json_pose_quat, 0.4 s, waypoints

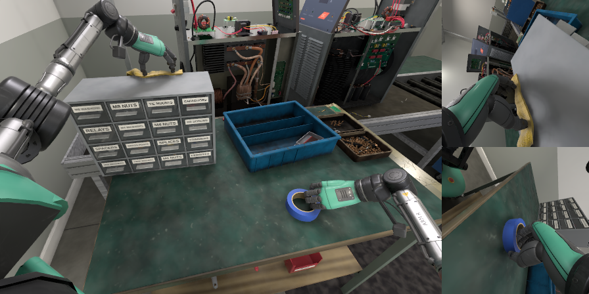R 557 -61 22, 42 34 -84, -61 79 2, 11, tips 16 35 124, 22 60 126, 4 61 126, -12 66 121, -28 56 109. L 615 549 325, 35 30 -89, -71 70 -4, 77, tips 13 -1 125, 21 -94 126, 4 -91 125, -13 -88 122, -28 -90 109. Camera 77 37 581, 68 34 -65, 45 -89 0
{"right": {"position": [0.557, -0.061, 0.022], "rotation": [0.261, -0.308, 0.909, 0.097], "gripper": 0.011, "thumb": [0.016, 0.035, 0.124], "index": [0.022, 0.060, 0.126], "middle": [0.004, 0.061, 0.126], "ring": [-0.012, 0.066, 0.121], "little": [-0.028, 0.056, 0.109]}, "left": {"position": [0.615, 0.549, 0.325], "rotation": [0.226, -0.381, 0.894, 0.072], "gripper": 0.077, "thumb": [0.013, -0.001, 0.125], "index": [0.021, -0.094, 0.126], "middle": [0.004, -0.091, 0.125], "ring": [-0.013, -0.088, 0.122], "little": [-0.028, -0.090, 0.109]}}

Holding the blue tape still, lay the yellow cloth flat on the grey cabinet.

{"right": {"position": [0.558, -0.061, 0.022], "rotation": [0.260, -0.309, 0.910, 0.096], "gripper": 0.000, "thumb": [0.017, 0.063, 0.112], "index": [0.020, 0.043, 0.120], "middle": [0.004, 0.052, 0.122], "ring": [-0.013, 0.065, 0.121], "little": [-0.028, 0.057, 0.109]}, "left": {"position": [0.618, 0.552, 0.321], "rotation": [0.223, -0.393, 0.889, 0.072], "gripper": 0.076, "thumb": [0.015, -0.002, 0.125]}}
